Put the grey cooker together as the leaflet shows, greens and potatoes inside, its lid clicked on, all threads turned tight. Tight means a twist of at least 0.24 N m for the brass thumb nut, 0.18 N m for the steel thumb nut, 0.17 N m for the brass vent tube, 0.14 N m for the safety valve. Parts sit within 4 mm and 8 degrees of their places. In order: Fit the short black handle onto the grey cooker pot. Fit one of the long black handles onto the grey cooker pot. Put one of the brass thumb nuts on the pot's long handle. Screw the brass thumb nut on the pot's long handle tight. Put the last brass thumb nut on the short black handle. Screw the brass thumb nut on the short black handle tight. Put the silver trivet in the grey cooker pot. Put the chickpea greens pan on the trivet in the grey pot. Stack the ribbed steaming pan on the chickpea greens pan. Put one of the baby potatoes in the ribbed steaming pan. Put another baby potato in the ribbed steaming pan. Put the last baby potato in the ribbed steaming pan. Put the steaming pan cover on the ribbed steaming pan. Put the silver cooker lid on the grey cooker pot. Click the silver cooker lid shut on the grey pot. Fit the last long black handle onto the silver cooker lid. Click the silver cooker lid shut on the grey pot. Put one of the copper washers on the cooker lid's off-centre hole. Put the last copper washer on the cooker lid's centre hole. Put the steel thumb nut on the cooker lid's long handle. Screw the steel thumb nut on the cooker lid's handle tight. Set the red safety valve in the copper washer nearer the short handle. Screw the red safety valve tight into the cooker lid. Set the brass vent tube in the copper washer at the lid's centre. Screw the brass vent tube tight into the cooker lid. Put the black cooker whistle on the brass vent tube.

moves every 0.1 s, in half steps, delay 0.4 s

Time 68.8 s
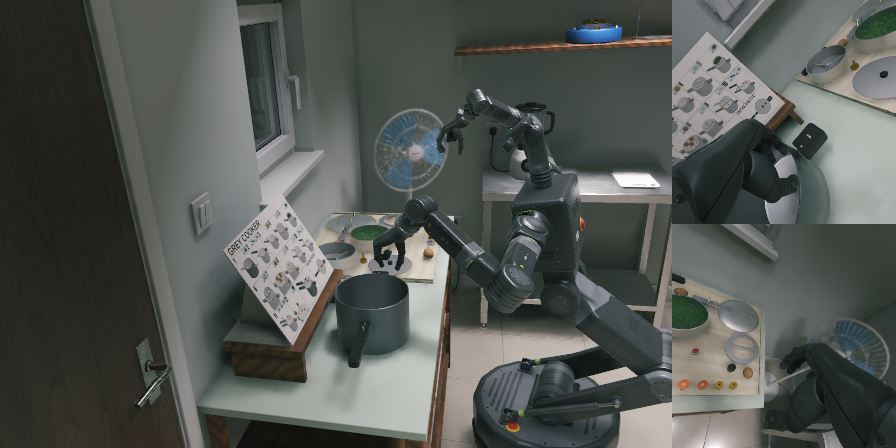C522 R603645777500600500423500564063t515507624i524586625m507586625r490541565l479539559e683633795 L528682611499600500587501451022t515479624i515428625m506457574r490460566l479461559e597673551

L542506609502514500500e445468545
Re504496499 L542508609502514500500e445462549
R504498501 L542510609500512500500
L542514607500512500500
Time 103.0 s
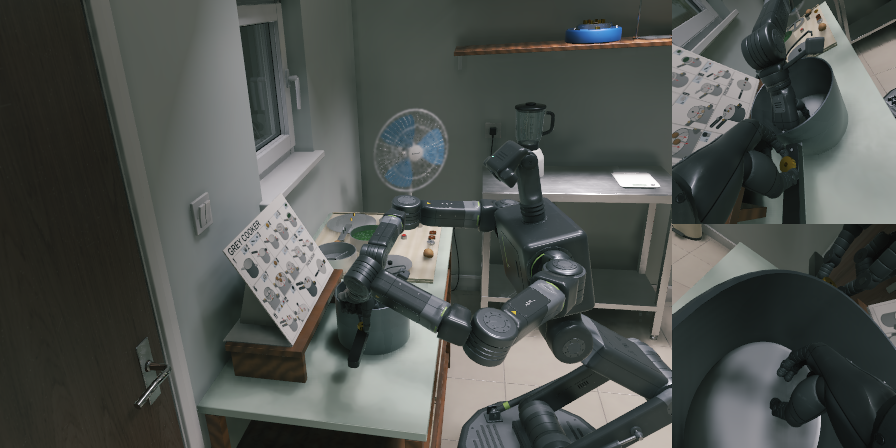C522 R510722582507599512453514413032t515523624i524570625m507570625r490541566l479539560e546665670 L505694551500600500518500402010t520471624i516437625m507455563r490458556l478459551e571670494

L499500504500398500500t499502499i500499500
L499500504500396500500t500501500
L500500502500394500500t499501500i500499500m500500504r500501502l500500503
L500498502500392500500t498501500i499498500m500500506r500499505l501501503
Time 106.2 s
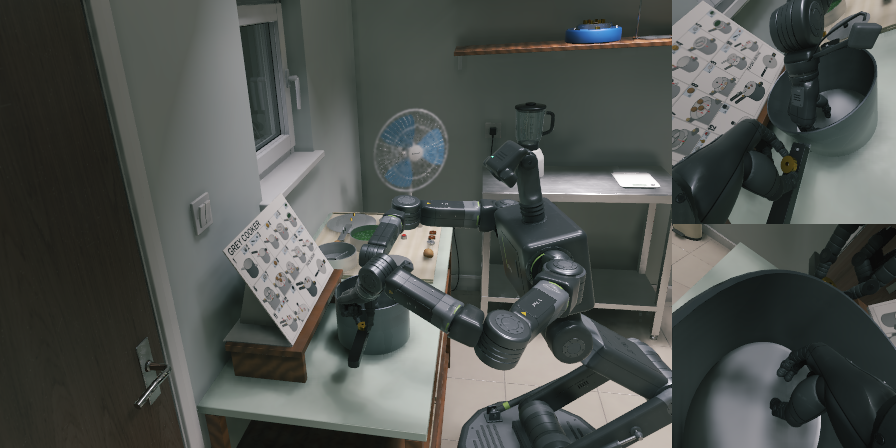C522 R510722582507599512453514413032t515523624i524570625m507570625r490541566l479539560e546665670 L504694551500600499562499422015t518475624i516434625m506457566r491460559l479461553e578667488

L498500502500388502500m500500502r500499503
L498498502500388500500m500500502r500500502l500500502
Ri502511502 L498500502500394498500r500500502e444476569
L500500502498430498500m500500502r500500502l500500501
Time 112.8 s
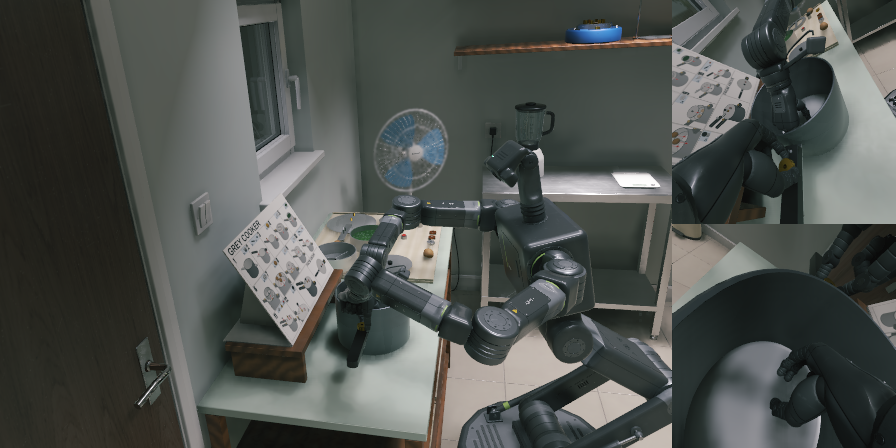C522 R510722582507599512452514413033t515523624i524571625m507570625r490541566l479539560e546665670 L505694551500600500519499402007t522470624i516439625m506456565r491459558l479460553e571669494

L500498502500398502500t493505500i498493500m500500504r500500503l500500502e536476471
L499498504500396502500i498493501m500500505r500500504
L499498504502396500500t497501500i498497500m500500505l500500502
L497500504502394500500m500500502
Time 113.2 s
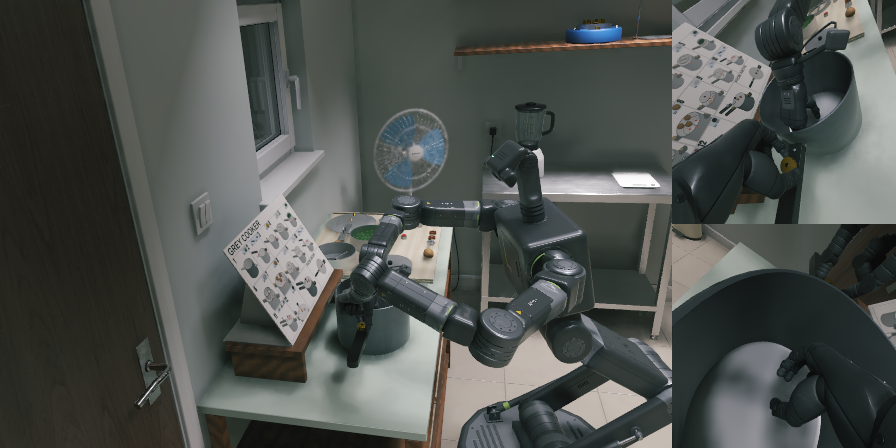C522 R510722582507599512453514413032t515523624i524570625m507570625r490541566l479539560e546665670 L504694551501600500546499411011t522473624i517437624m506456567r491459559l478460554e575668490

L498500502500392500500m500500502r499500502l500500502e467468534
L498500502500390500500
Ri501510502 L500498502498390500500i500500501r500500502
L500498502498394498500l500500501
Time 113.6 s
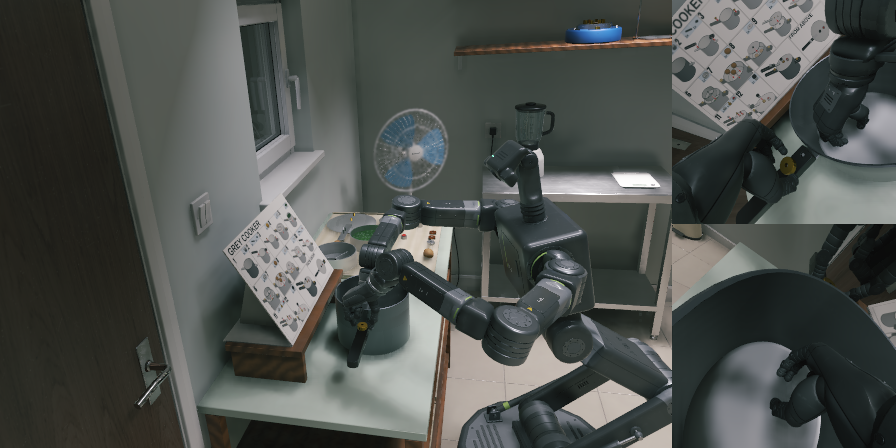C522 R510722582507599512453514413032t515523624i524570625m507570625r490541566l479539560e546665670 L504694551500600500593500465020t515477624i515429625m506457572r491459563l478460556e579664487

L500498502498424498500e458484555
hold
L500500500498492500500l501501501
hold
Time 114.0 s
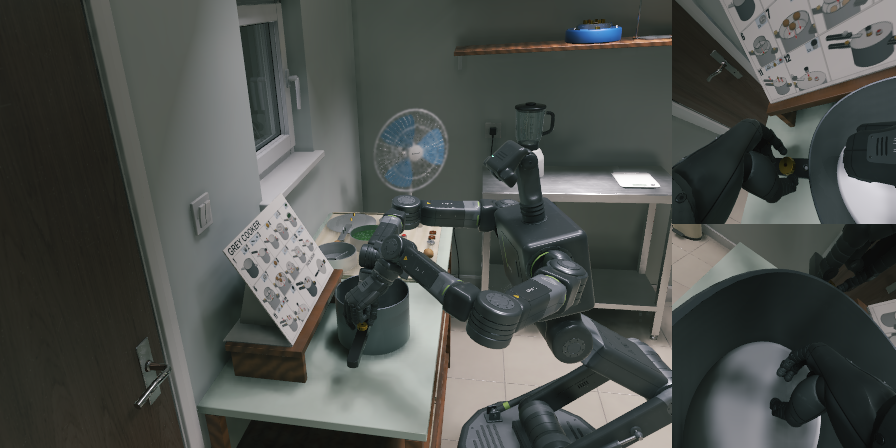C522 R510722582507599512453514413032t515523624i524570625m507570625r490541566l479539560e546665670 L504694551499600501592500539019t515477624i515429625m506457574r490459565l478460558e571658496

hold
L499500504500500498500
L500500502
Ri502509502
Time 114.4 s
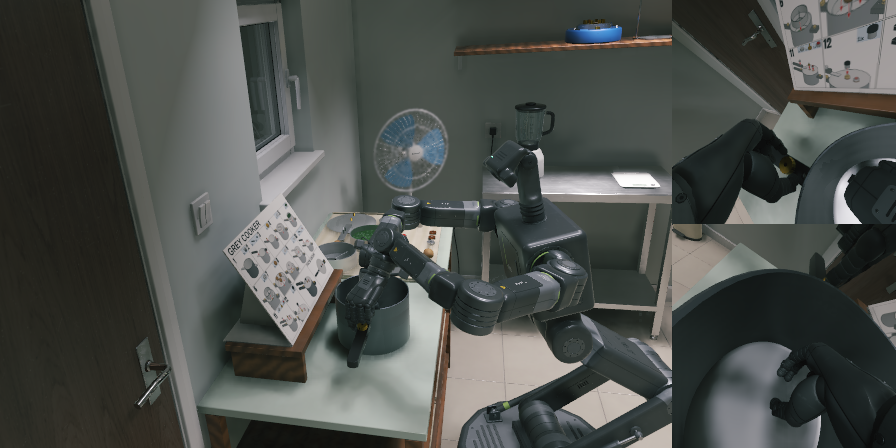C522 R510722582507599512453514413032t515523624i524570625m507570625r490541566l479539560e546665670 L504694551499600500574500567019t515477624i515429626m506457574r490459566l478460559e566656502

hold
hold
L500502502t500497501i500505500
L498502502i500507500
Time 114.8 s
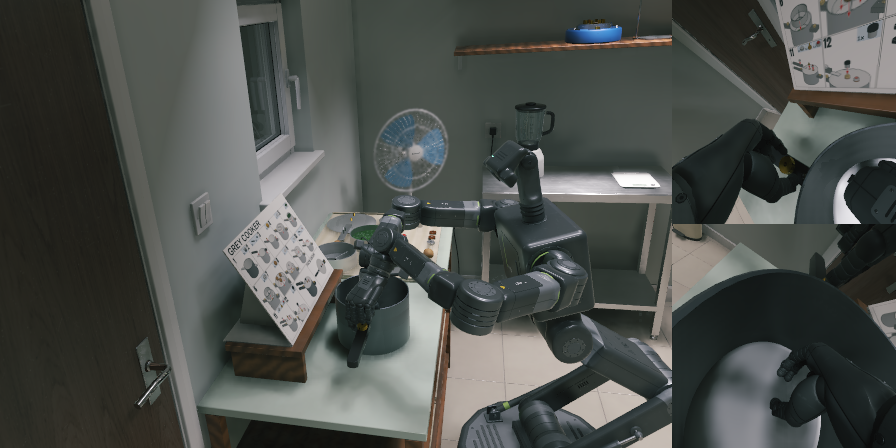C522 R510722582507599512453514413032t515523624i524570625m507570625r490541566l479539560e546665670 L504694551500600500574500567019t515477624i515429626m506457574r490459566l479461560e566656503

Lt500496500
Li500504499
Lt500493498i501507498m500500499r500500499l500500499
L500500502500508500500t500497500i500501499m500500501r500501500l500500501
L500500502500548500500t500497500i501505499m500499500l501500500
L500500500500590500500t500493498i501510497m500500498r500500498l500500498e549514438
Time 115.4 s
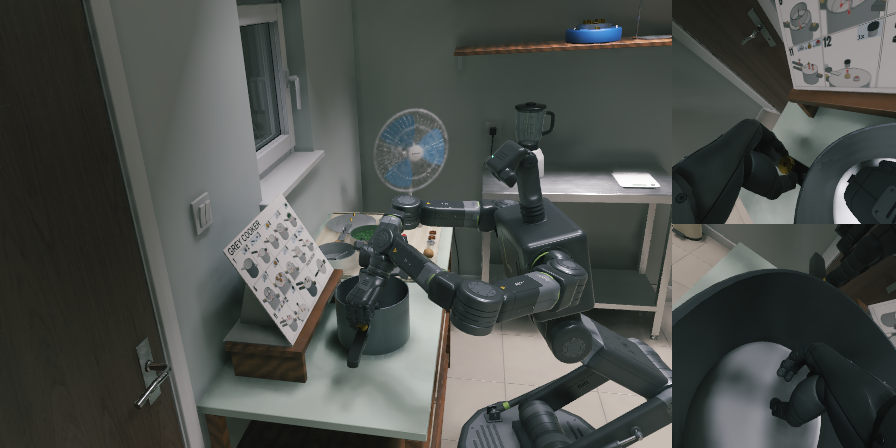C522 R510722582507599512453514413032t515523624i524570625m507570625r490541566l479539560e546665670 L504694551500600500574500567013t515474625i515435626m506457574r490459566l479461560e566656503

L500500498500614500500t501487496i502516495m500500497r500500497
L502500500500618500500i502513496m500500497r500500497l500500497
L500500498502614500500t499488497i502511497m500500497r500500497l501499497
L498498498502610500500t498490497i501510497m500500497r500500497e530526470
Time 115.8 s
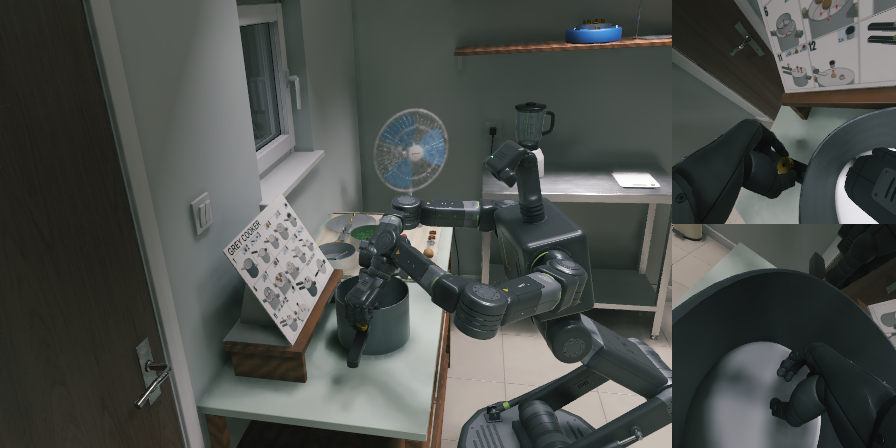C522 R510722582507599512453514413032t515523624i524570625m507570625r490541566l479539560e546665670 L504694551500600500587500550010t516472624i516437625m506456574r490460566l479461560e568657500

Ri501509502 L498498498502606502500t498491498i501509498m500500497r500500497l501499498
L496498497502602502500t497493498i501507498m500500497r500500497l500500498
L494498497502602500500t497494499i501505499m500500497l500500498
L494500499500610500500t496495499i500504499m500500497r499499498e452530542
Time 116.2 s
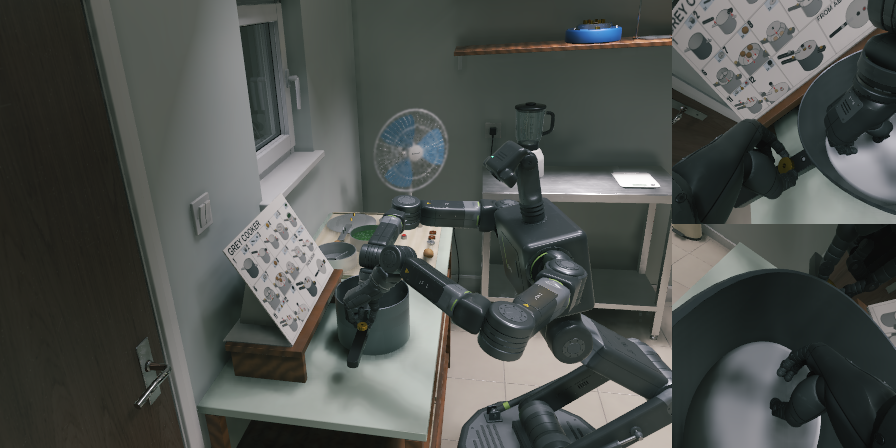C522 R510722582507599512453514413032t515523624i524571625m507570625r490541566l479539560e546665670 L504695551501600500596499472009t517471624i516439625m506456570r490460562l479460556e578663488

L494500499502600500500t497497499i500502499m500500499r500499500
L496498499502562500500t499499500i500501500m500500501r500500501l500500501
L496496501500518500500t499500500i500499500m500500502
Ri502509502 L496498501500482500500t500501500i500499500
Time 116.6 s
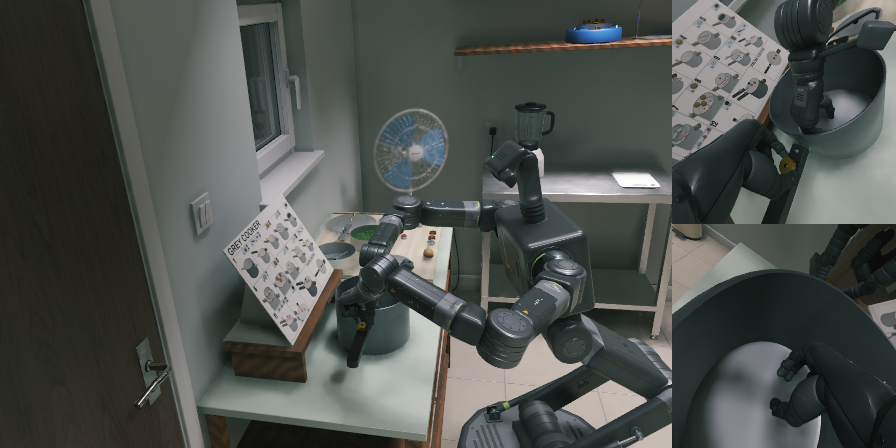C522 R510722582507599512453514413032t515523624i523571625m507570625r490541566l479539560e546666670 L505694551500600499552499415011t518473624i516439625m507456566r491460559l479460553e577667489

L498498502500452500500i500499500
L500500500500422500500t500501500i500498500
L502498502500404500500t499504500i500494500m500500502r500500502l500500502
L502498502500398500500t498503500m500499503e534476472
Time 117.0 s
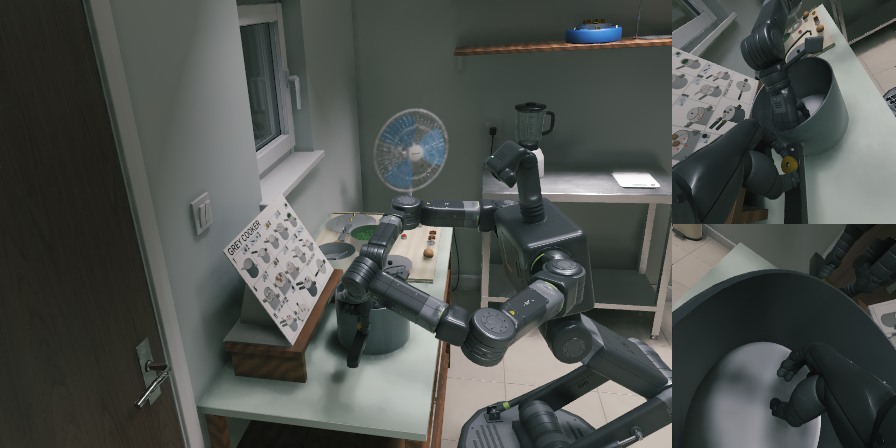C522 R510722582507599512453514413032t515523624i523570625m507570625r490541566l479539560e546665670 L504694551500600500520500402013t518475625i516437626m507456567r491460559l479460554e570670495

L499498504500398500500t498501500m500499504r500500502
L500498502500396500500i499498500m500500502r500500502l500500502
L499500504502394500500m499500502
L498500502500390500500m499500502r500500502l500500502e467472532
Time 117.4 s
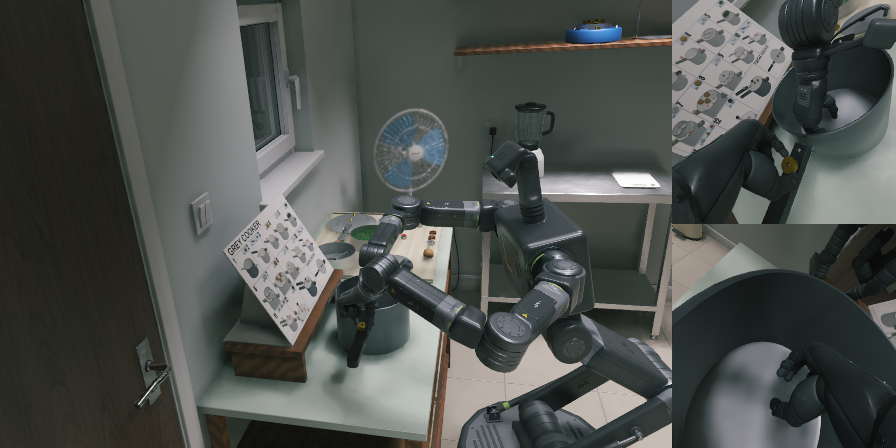C522 R510722582507599512453514413032t515523624i524570625m507570625r490541566l479539560e546665670 L504694551500600500569500428018t517477625i516433625m507456568r491460561l478460555e577669489

L498500502500388500500t499496500i500502500m500501503r499500503l501501503
L498498502498388500500t499493500i500505500
L500500502498392498500e444472571
L500500502498428498500t500496499i500503499e465468552
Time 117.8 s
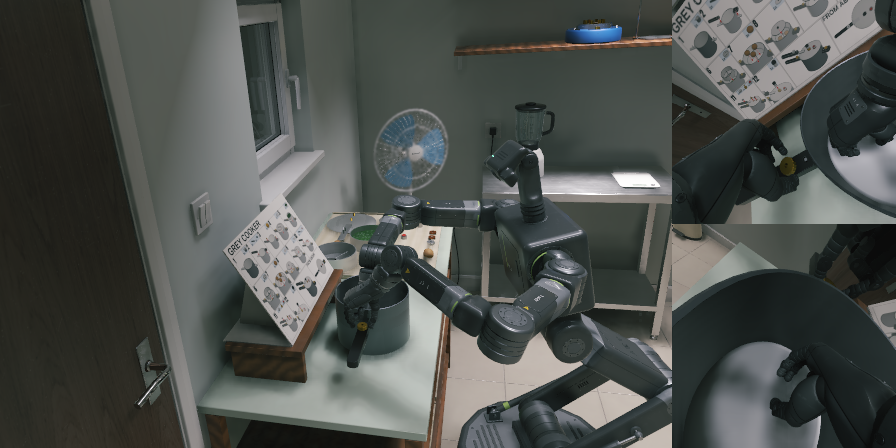C522 R510722582507599512453514413032t515523624i524570625m507570625r490541566l479539560e546665670 L504694551500600500600500493020t516477625i515430625m506456571r491460563l478460557e578664488

L500502500498476500500t501489497i501509497m500500499r500499499l500500498
L500502500498538498500t502482494i502516495m500500497r500500497e522498473
L500502500500588498500t502479493i503518494l501500497
L500500498500614498500t502476491i504521492m500500497r500500497
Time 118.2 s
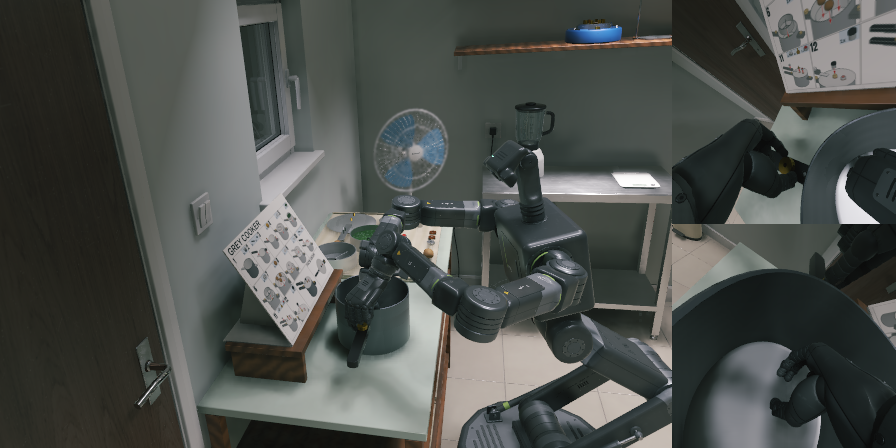C522 R510722582507599512453514413032t515523624i524570625m507570625r490541566l479539560e546665670 L504694551500600501578500563013t514473625i515434626m507457574r490460566l479461560e568659500

L500500498500618500500t501476491m500500497r500500497l501499497
L498500498500614500500t499478492i502518493m500500497
L497500495500610500500t498480493i502516494m500500497r500500497l500500498
Ri501508502 L495500493502606500500t497482494i502514495m500500497r500499497l500500498
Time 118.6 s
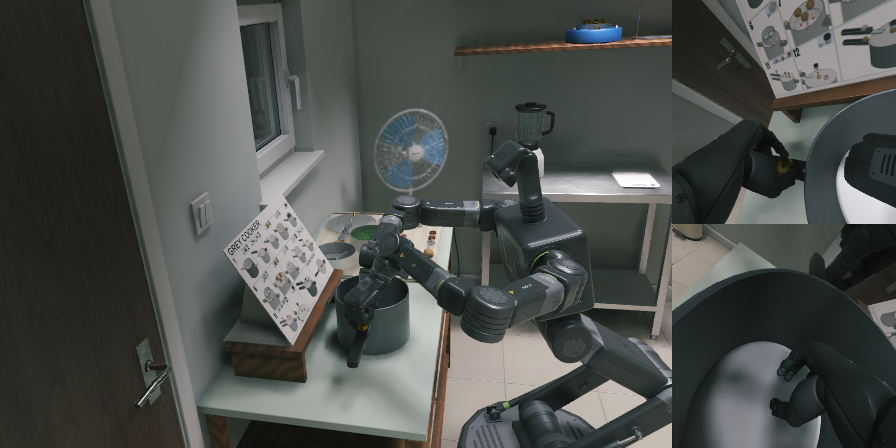C522 R510722582507599512453514413032t515523624i524571625m507570625r490541566l479539560e546665670 L504695552500600500594500533007t517469624i516438624m507457571r490460563l479461557e570657497

L495500493502604500500t495484494i502511496m500500497l500500498
L493500495502606502500t494487495i501508497m500500497r500499498l500499498
L490500497502610502500t493488496i500507498r500499498l500499498
Ri502507502 L490500497502602500500t495492498i500505499r500499499l500500499
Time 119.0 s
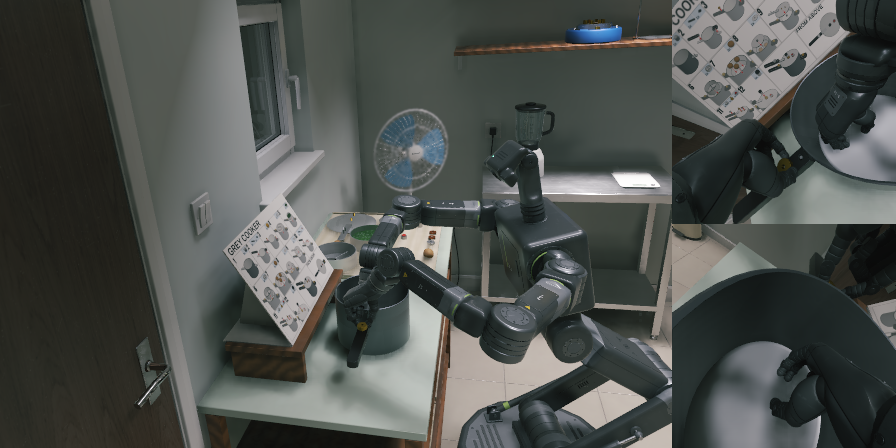C522 R510722582507599512452514413033t515523624i524571625m507570625r490541566l479539560e546665670 L505695552501600499590499456006t520469624i516440624m507457567r490460560l479460554e579664488

L490498499502566500500t499498500i500502500m500500501r500500501l500501501
L490496501502522500500t500501500i501500500
Ri502507502 L492498501502484500500i501499500r500501501
L494498499500454500500t497501499i500499499
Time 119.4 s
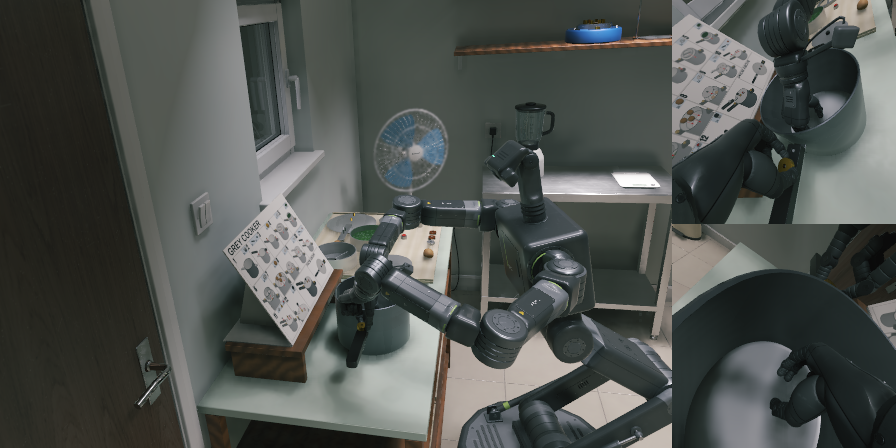C522 R510722582507599512452514413033t515523624i523571626m507570625r490541566l479539560e546665670 L505694551500600499536499407007t520469624i516439624m507457564r490459557l478459552e575669491

L496498499500426500500t497501500i500498500
L498498502500406500500t497502500i499498500e542482461
L499498504502398500500i500498500
L501498504502398500500i500499500
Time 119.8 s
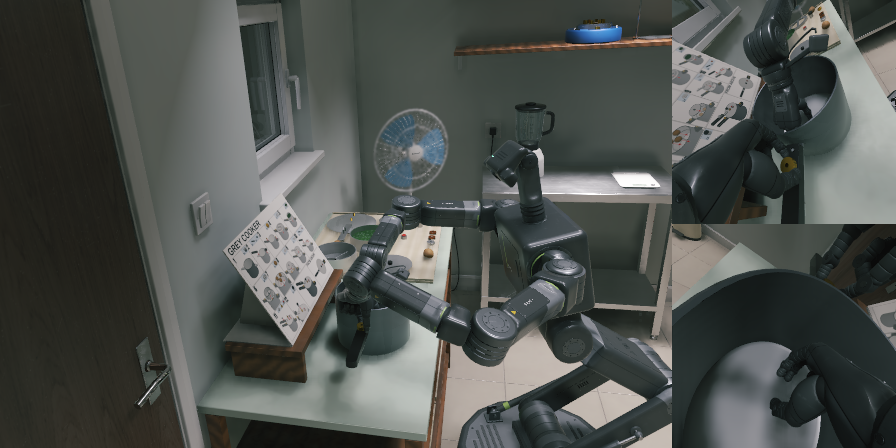C522 R509722582507599512452514413032t515523624i524570626m507570625r490541566l479539560e546665669 L504694551500600500527500404011t523472624i517437625m507457565r490459558l478460553e571670494

L499498504500396500500i500501500
L500500502500394500500
Ri501508501 L498500502500392500500t498501500i499498500m500500504r500500503l500500503e469470532
L498500502500388500500t497502500i499496501m500500506r500500504
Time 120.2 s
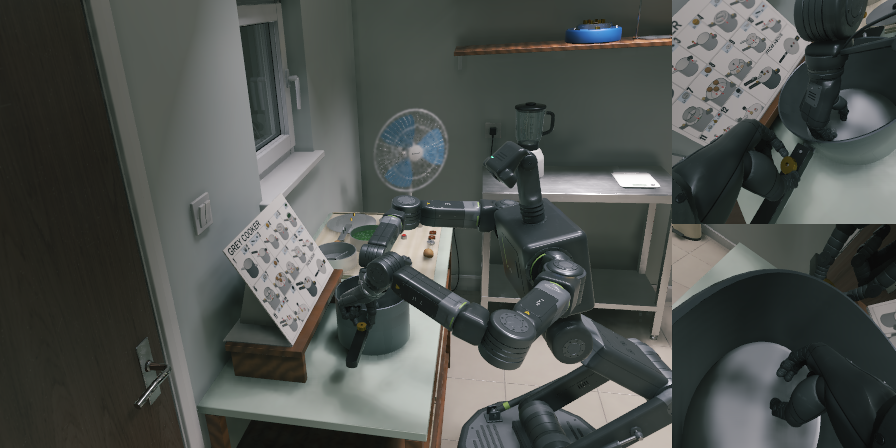C522 R509722582507599512452514413032t515523624i524570626m507570625r490541566l479539560e546666670 L504694551500600500580500440015t519475624i516435624m507457565r490460558l478460553e578667488

L500498502498388500500t497502500i499496501m500500506r500501503l501500503
L500500502498392500500i500497501m500500502r500500502l500500503
L500500502498426500500t499501500m499500502r500500502l500500502e461486551
L500500502498466498500t499500500i500499500m499500502r500500502l500500502
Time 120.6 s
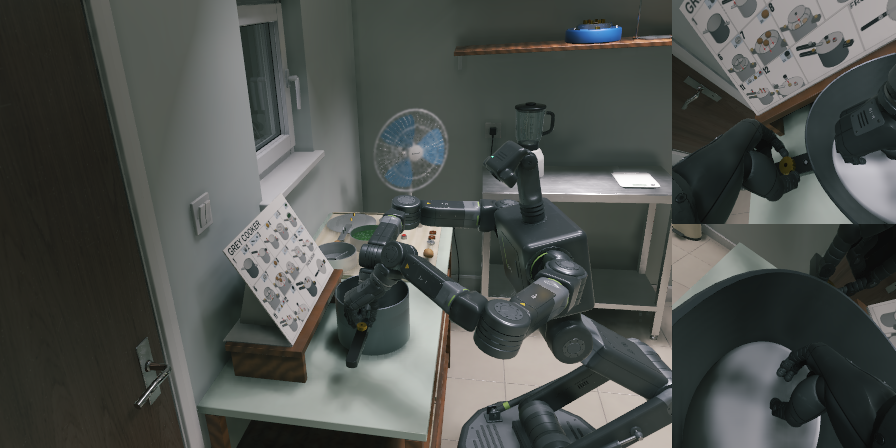C522 R510722582507599512453514413032t515523624i524571625m507570625r490541566l479539560e546665670 L504694551500600501599500511015t518475624i516434624m507457567r490460560l478460554e576662490

Rm499500500 Lr500500502
Lm500499502r500500502l501500501
hold
Lr500500501l501500501
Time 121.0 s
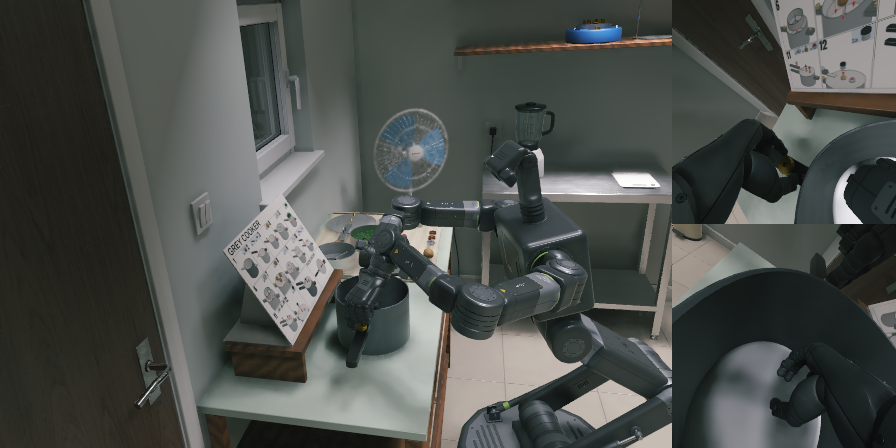C522 R510723582507599512453514413032t515523624i524571625m507570625r490541566l479539560e546665669 L504694551499600500575501566018t516477624i516430626m506457572r490460563l478460558e566658502

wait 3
Ri502507503 L500500502t499497500i499504500
L498502502t499496500i499505500
Li500505500
Lt500497501
Lt501498500i501504499
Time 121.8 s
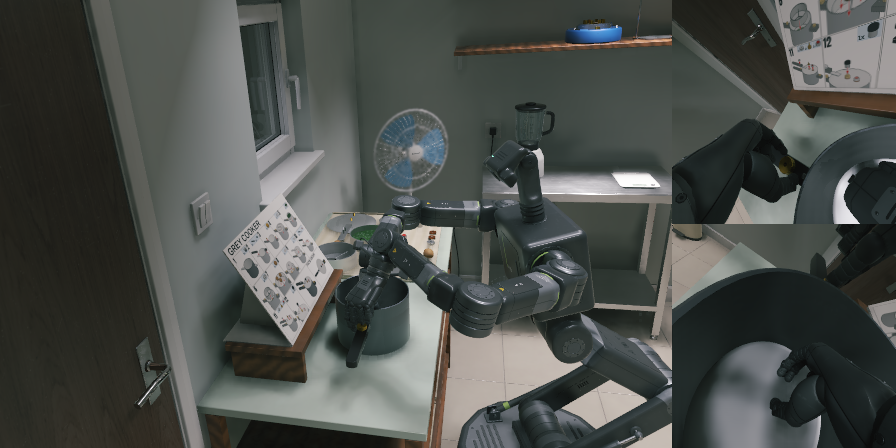C522 R510723582507599512453514413032t515523624i524571625m506570625r490541566l479539560e546665670 L504694551500600500574500567019t515476624i515430625m506456574r490460566l479460559e566658503

Lt501489497i501512496m500500498r500499498l500500498
Ri502508501 Lt501485495i502516495m500500497r500500497
L500500502500508500500i502514496m500500497l500500497
L500500502500548500500t502483495i503516495m500500497r500500497
Ri501508501 L500500500500590500500i503516494m500500497r500500497l501500498e549514438
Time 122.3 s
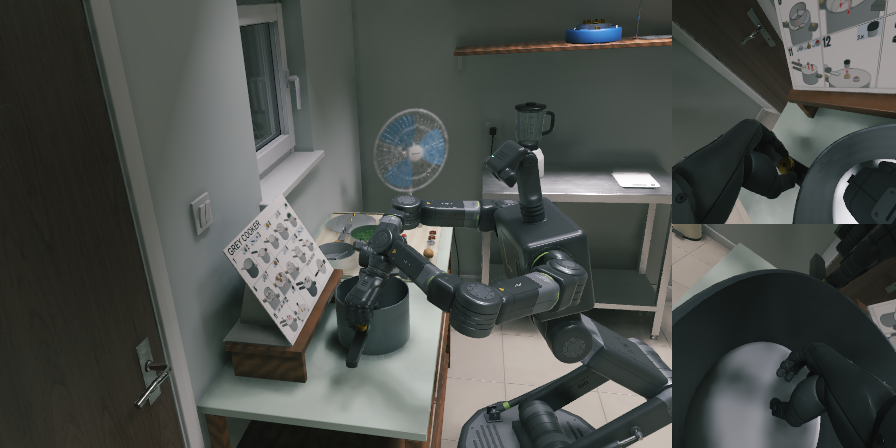C522 R509722582507599512453514413032t515523624i524570626m506570625r490541566l479539560e546665670 L503695551500600500574500567011t515472624i516436625m506456574r490460566l479460559e565658503

L500498498500614500500t502483495i503517494m500500497r500500497l501499498
L500498500502620500500t500483495i502515495m500500497r500500497l500499498
L500500500502614500500t499485496i502513496m500500497l500500498
L498498500502608500500t498487497i501511497m500500497r500499497l500500498
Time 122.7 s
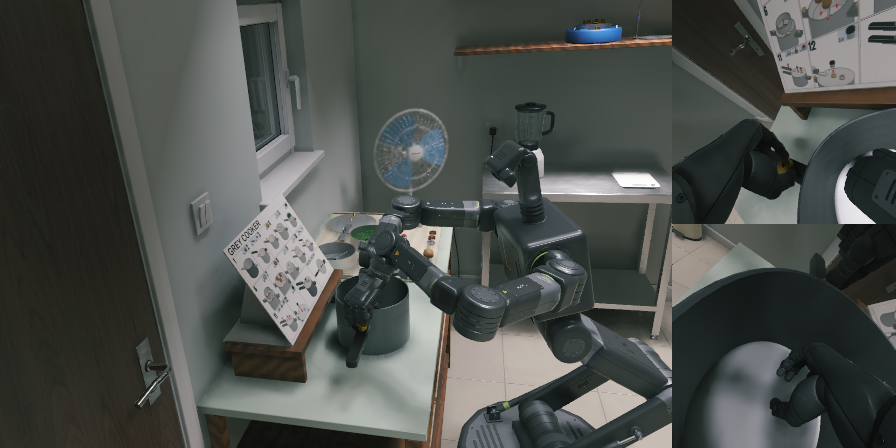C522 R509722582507599512453514413032t515523624i524571625m506570625r490541566l479539560e546665670 L503695551500600500587500550009t516471624i516439625m506456570r490460562l479460556e567659500

Ri501507502m501500500 L496498499502606502500t498489497i501509497m500500497l500500498e512520487
L496500499502604502500t497491498i500507498m500500497l500499498
L496500499502606500500t497494498i500503499m500499498r499499499
L494500499500610500500t496495499i500502500m500499500r499498500
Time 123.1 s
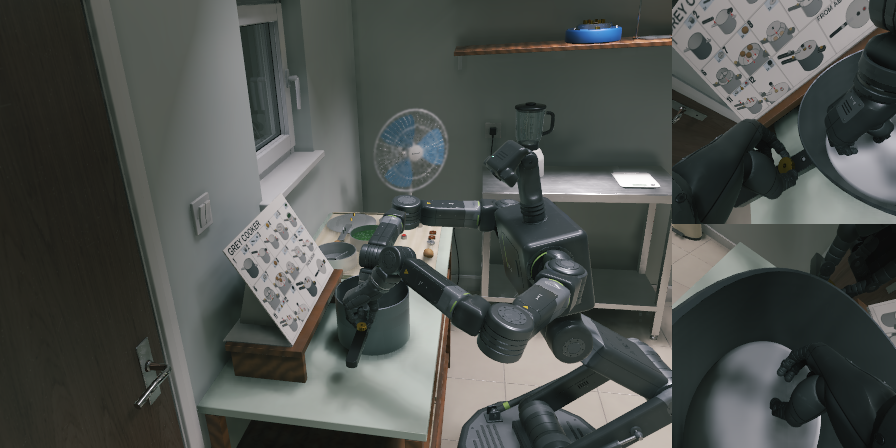C522 R510723582507599512453514413032t515523624i524571625m506570625r490541566l479539560e546665670 L504695551501600499596499471009t517471624i516439625m506456566r491460559l479460554e578664489

Ri502506503 L494500499502598500500t497497499m500500501r500499500
L494498501502560500500t499499500i500501500r501501500
L495498503500516500500t499500500i500501499m500501500
L499496504500480500500t501501500i500500499r500501500e512492487
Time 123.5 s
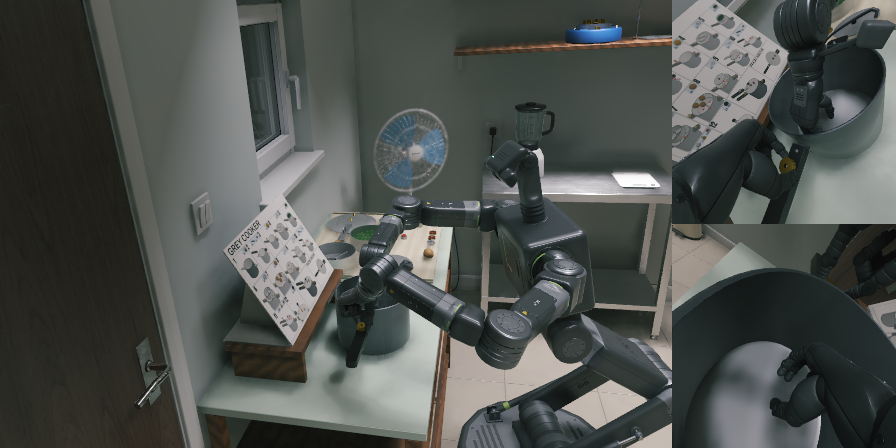C522 R510723582507599512452514413033t515523624i523571625m507570625r490541566l479539560e546665670 L504695551500600499551499414011t518473624i516438625m506455563r490459557l479459551e577668489

L500498502500452500500t500501500i500499500
L500498500500424498500t500501500i500497500
L500498502500404498500t500503499i500494500m500500502r500501502l500501502
Ri501508501 L500498502500396500500t499503499m500501505r500501506l500502505
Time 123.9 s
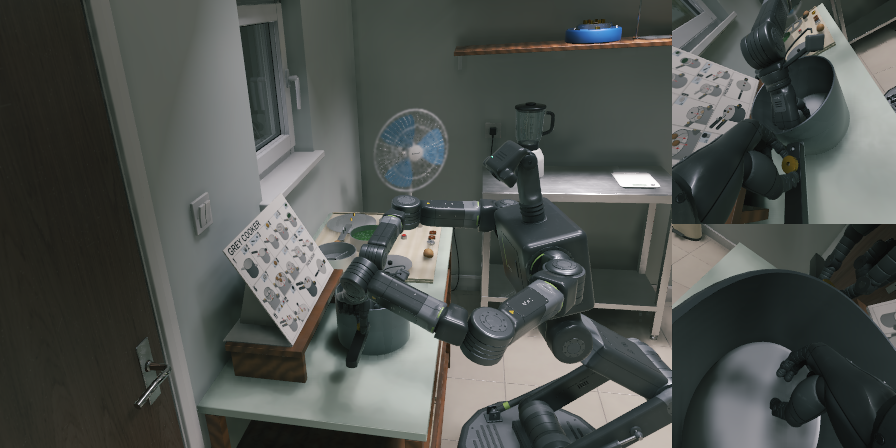C522 R509722581507599512453514413032t515523624i524569626m507570625r490541566l479539560e546665669 L503695551500600500520500402013t517475625i516438625m507456564r491459557l479459551e570670495

L499498504500396502500t498501500i499496501m500500506e520470487
Ri501508501 L500498502500396500500m500500506
L500498502500394500500t499499500i500499500m500500503r499500502l500500502
L499500504500390500500m500500502r499500502
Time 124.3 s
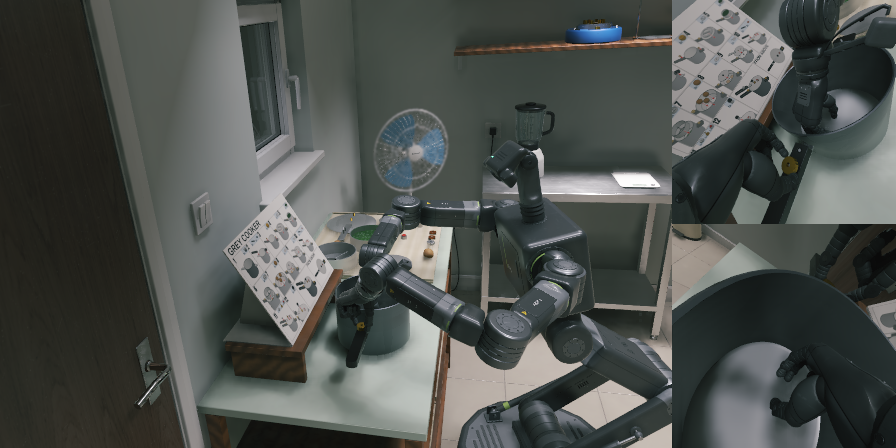C522 R509722582507599512453514413032t515523624i524570626m507570625r490541566l479539560e546665670 L503694551501600500569499428018t517477624i516433625m507456565r491460558l478460552e577668489

L498500502500388500500t500497500i500504500m500500503r500499503l501500503
L498500502500388500500t500495500e445468565
L500500502498392500500i500505500
L500500502498428500500t500496500
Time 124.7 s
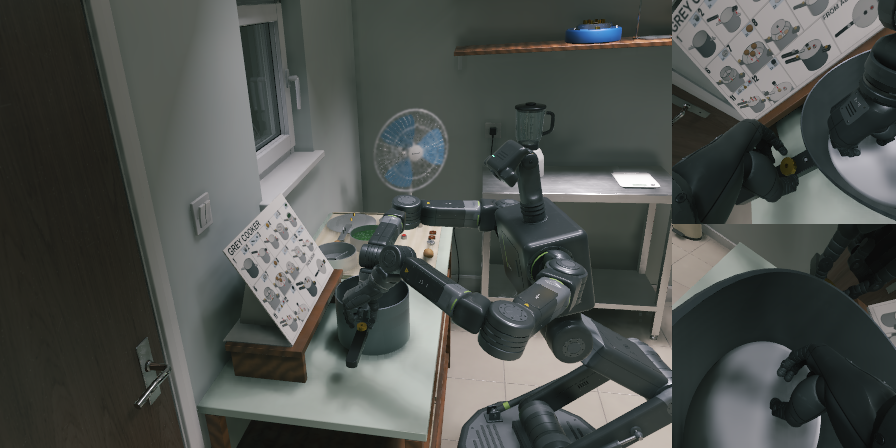C522 R510722582507599512453514413032t515523624i524571625m507570625r490541566l479539560e546665670 L503694551500600500600500494019t515477624i515430625m507457571r490460563l478461557e578662489

L500502502498476498500t500495499i501507498
L500504498498538498500t501486496i502516495m500500498r500500498l500500498
L500502500498588498500t501482495i502518494m500500497r500500497
L502500498500612498500t500486496i502513496m500500497l501500497e560524427
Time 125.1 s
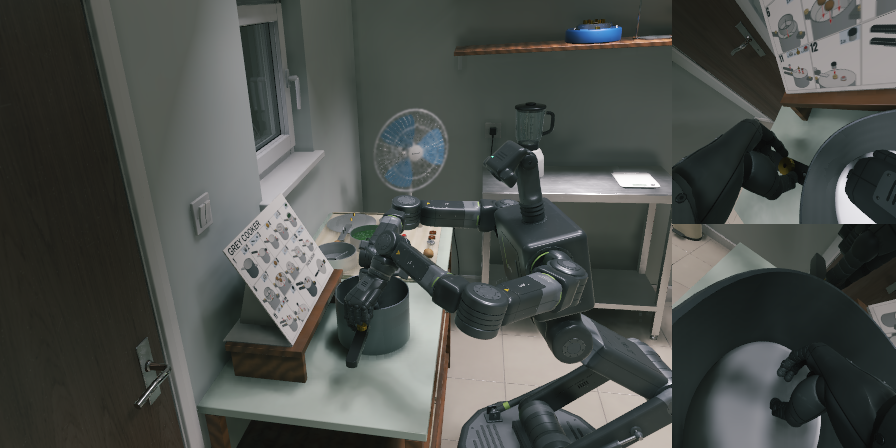C522 R510722582507599512453514413032t515523624i524571625m507570625r490541566l479539560e546665670 L503694551499600501578500563013t515473624i515434626m507457574r490459566l479461559e568657500

L502500498500620500500t499484495i502513496m500500497r499500497
L500500498500616500500t498485495m500500497r499500497l501500498
L498500498502610500500t497487496i502511496m500500497l500500498
Ri502506502 L497500495502606500500t496490497i501509497m500500497r500500497l500500498
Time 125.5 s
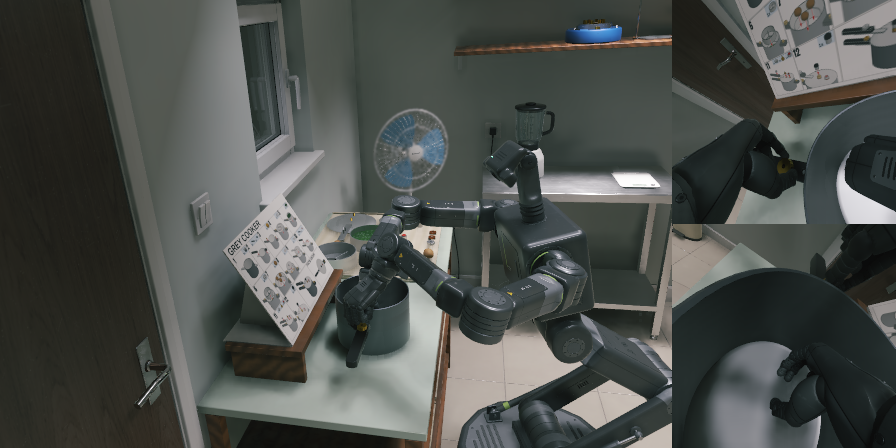C522 R510722582507599512453514413032t515523624i524571625m507570625r490541566l479539560e546665670 L503695551500600500594500534008t518471624i516440624m507457571r491459564l479461558e570658497

L495500495502602502500t496492498i501506498m500500497l500500498e498520500
L492500497502604502500t496493498i501505499m500500497r500499497l500499498
L492500497502610500500t495492498i501505499m500500497l500499498e454532540
Ri501505502 L494500499502604500500t496494499i500503499m500500499r500500499l500500499
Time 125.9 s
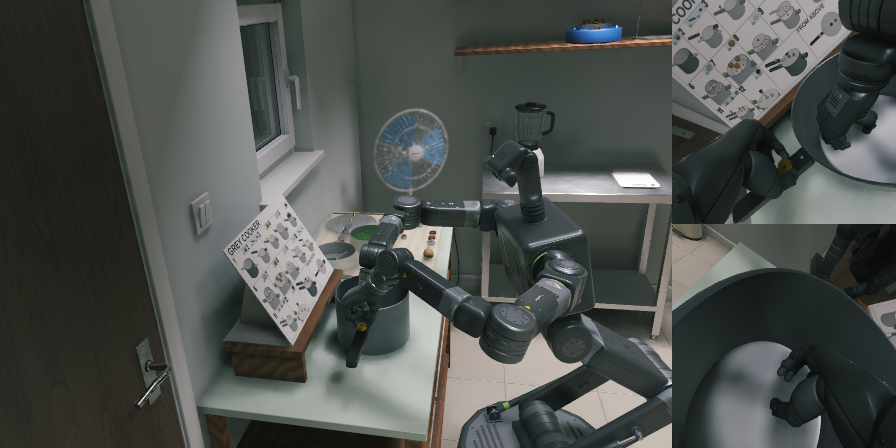C522 R510722582507599512453514413033t515523624i524571625m507570625r490541566l479539560e546665670 L504695552501600499590499456008t518471624i516440624m507457568r490460561l479461555e578664488

L494498501502568500500t499498500i500502500m500500501r500501501l500501501
L494496501502522500500t500501500i500500499m500500502
L496498501500484500500i500500499
L498498502500456500500t499501499i500499499
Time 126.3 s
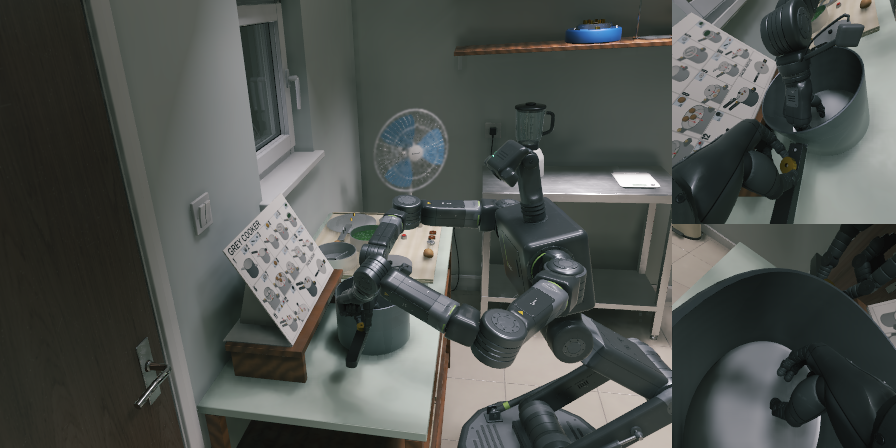C522 R510722582507599512452514413032t515523624i524571625m507570625r490541566l479539560e546665670 L504695551500600499536499407010t519473624i516438625m507456564r490459558l479460552e575669491

L500498502500426500500t499501500i500498500
L500498502500404500500t500503499i500497500
L502498502500398500500t500503500e534478470
Ri502508502 L501498504502398500500t500502500
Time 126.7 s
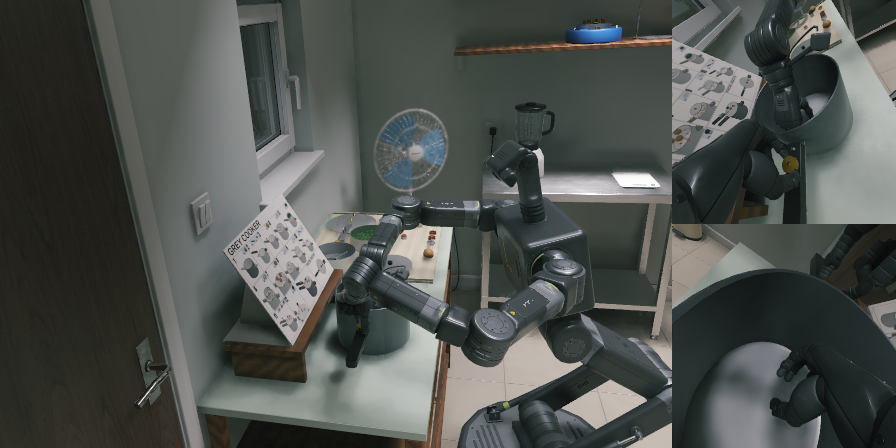C522 R509722581507599512453514413032t515523624i524570625m507570625r490541566l479539560e546665669 L503695551500600500527500404013t520475625i516437624m507456566r490460559l478461553e571670495

L499500504502396500500t498499500i499497500m500500503r500500502l501500502
L500500502500394500500t497499500i499497501m499500505r500500503l500500503
L498498502500390500500i499497501m499500506r500500503l500500503e467472532
L498498502500388500500m500500502r500501503l500500503
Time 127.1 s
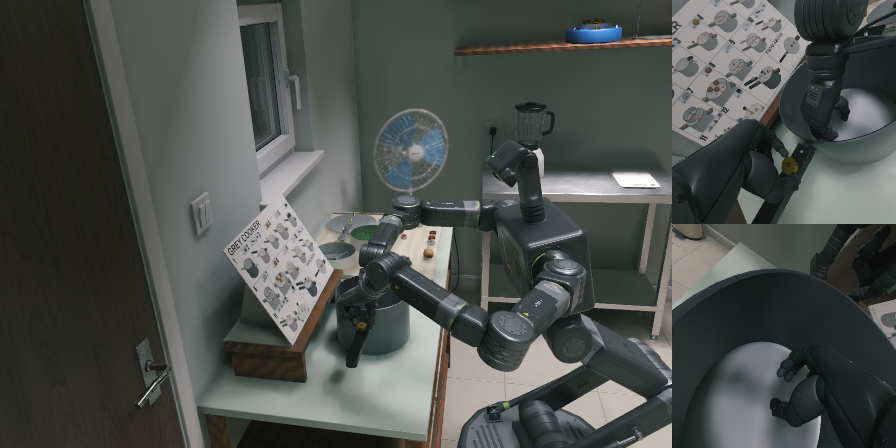C522 R509722582507599512453514413032t515523624i524570625m507570625r490541566l479539560e546665669 L503694551500600499580499440018t519478624i516434624m507456566r490460559l478461553e578668488

L498500502500388500500t499500500i500499500m500500502r500500502
L500500502498394500500m500500502r500500502l501500502e446468569
L500498502498426500500r500500502l501500502
L500496502498466498500m500500502r500500502
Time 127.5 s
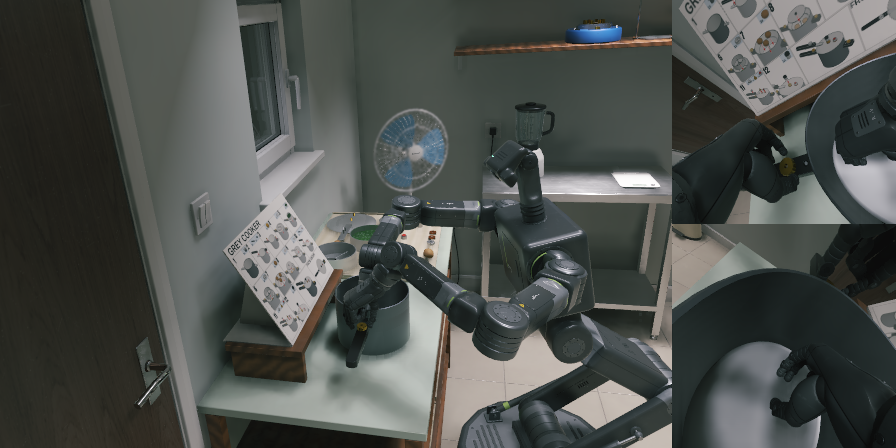C522 R509722582507599512452514413032t515523624i524570625m507570625r490541566l479539560e546665670 L503694551500600501599500511019t516477624i515430625m506457571r490460562l478461556e576663490

Ri501507502 L502500500l500500501
Lm500499501r500499501
hold
hold
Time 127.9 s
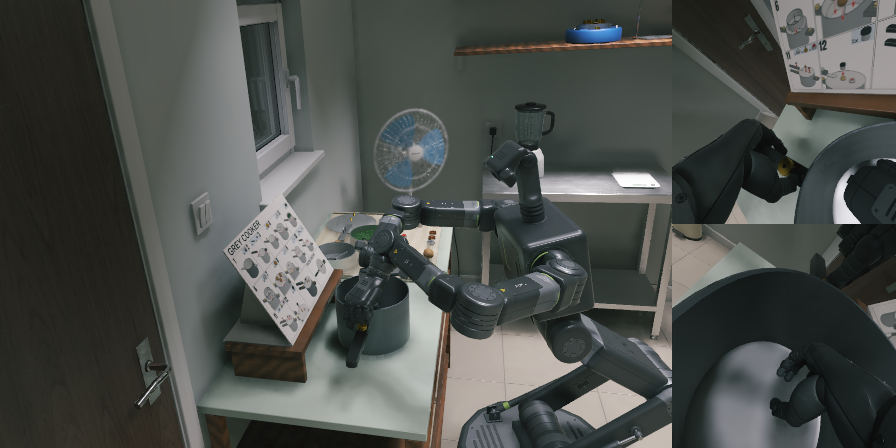C522 R509722582507599512453514413032t515523624i524570625m507570625r490541566l479539560e546665670 L503694551499600500575501566019t516477624i515429625m506457573r490461565l479461559e566658502

Ri501508502
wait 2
L498500502t499496500i500504500
L498502502i500505500
Lt500496500i500505500
Lt500496500i500504500
Lt500498500
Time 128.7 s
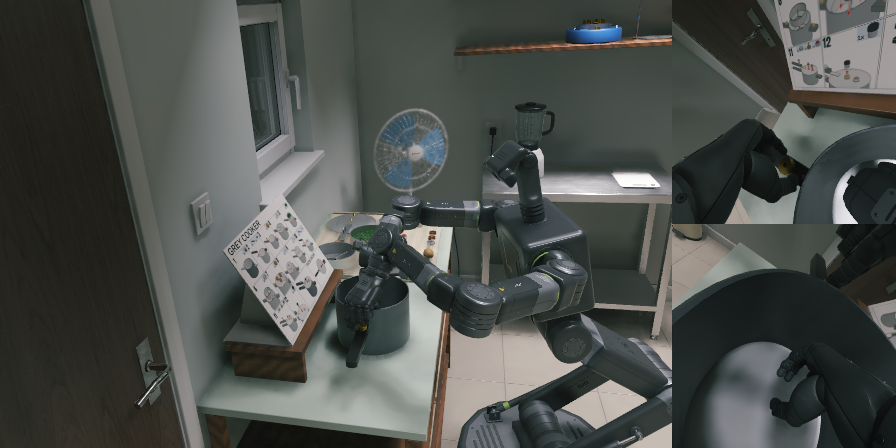C522 R510722582507599512453514413032t515523624i524570625m507570625r490541566l479539560e546665669 L503694551500600500574500567020t516477624i515429625m506456574r490460566l479461560e565658503

Lt501490498i502510497m500500498r500500498l500500498
Ri502508502 L500500500t502481494i503519493m500500497r500500497l501500497
L500500500500508500500t502480493i503518493m500500497r500500497
L500500500500546500500t500489497i501509497m500500497r500500497l501499497e527500465
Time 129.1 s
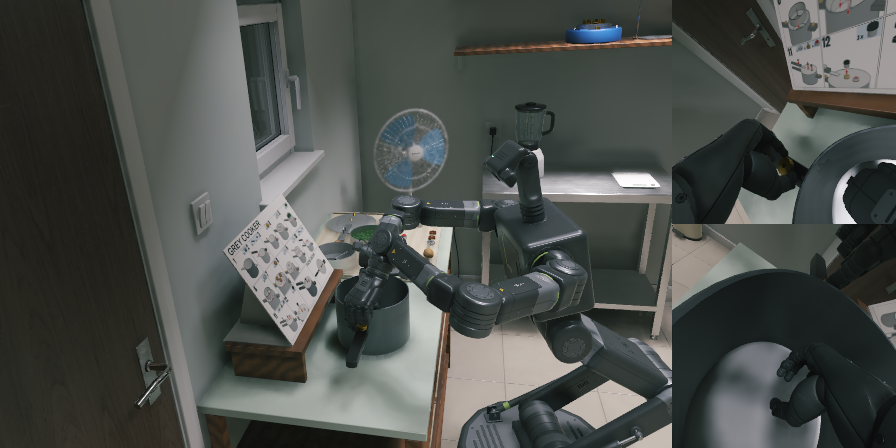C522 R510722582507599512453514413032t515523624i524570625m507570625r490541566l479539560e546665669 L503695551500600500574500567013t515473624i515435625m506456574r490460566l479461560e565658503

L500498500500590500500t500487496i502511496m500500497r500500497
L500498498500614500500t500485495i502513495m500500497r500500497l500500498
L500500498500618500500t499483494i502514495m500500497r500500497l500500498
L498498498502616502500t498481494i502516495m500500497l500500498
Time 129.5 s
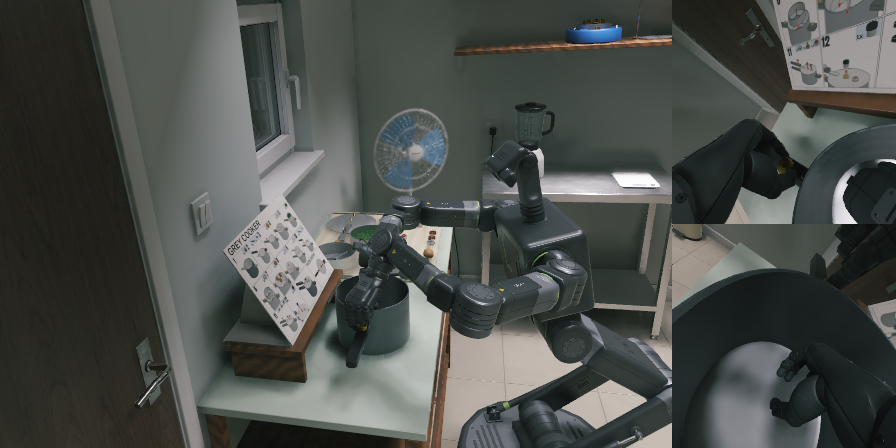C522 R509722582507599512453514413032t515523624i524570625m507570625r490541566l479539560e546665670 L503695551500600500575500566008t516470624i516439624m506456571r490460563l479461557e566658503

L497498495502610502500t498480493i502517494m500500497r500499497l500499498e530522470
L495498495502604502500t497481494i502515495m500500497l500499498
Ri501507501 L495498495502600502500t496484495i502511496m500500497
L493498495502604500500t493490497i501506498m500499498r499499499l500499499
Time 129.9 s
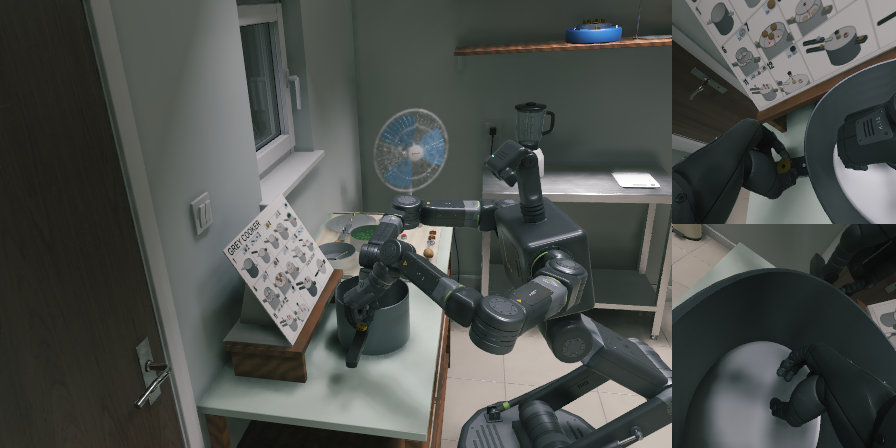C522 R510722582507599512452514413032t515523624i524571626m507570625r490541566l479539560e546665670 L504695552501600500600499501007t518470623i517440624m507456568r490460560l479460554e575662491

Ri501506501 L493500495502608500500t492493498i500503499l500499499
L490498497502600502500t495495499i500502499r500499499
Ri501505502 L490496499502566502500t499498500i500502500m500501500r501500500l500501500
L492496501500522500500t501500500i500502500m500501501r501501501e486494516
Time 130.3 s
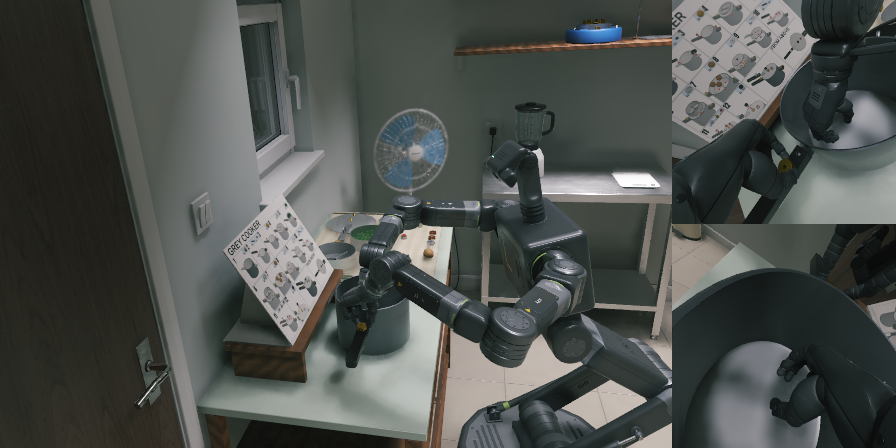C522 R510722582507599512452514413033t515523624i524571626m507570625r490541566l479539560e546665670 L504695552501600499574499433008t520471624i516441624m507456564r491459557l479459552e578667488

L496498501500484500500t500500499i500501499e509490491
L496498501500454500500t499501499i500500499
L498498502500424500500t499501499i501499499
L500498502500404500500t497503500i500495500m500500502r500500502l501500502
